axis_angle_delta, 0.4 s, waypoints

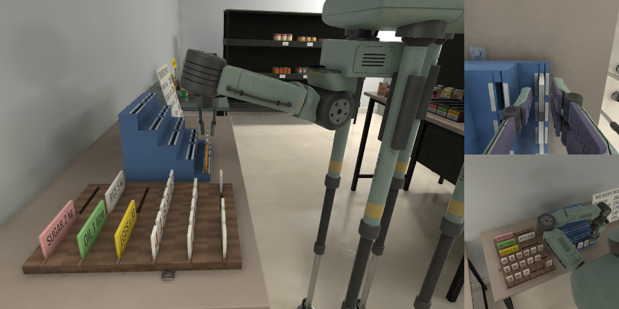R 562 -280 55, 0 0 -100, -100 0 0, 24. Base. Camera 540 790 400, -6 -92 -38, -100 6 3

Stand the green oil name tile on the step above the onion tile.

position: 1.7 4.0 7.2
base: 0.0 0.0 0.0
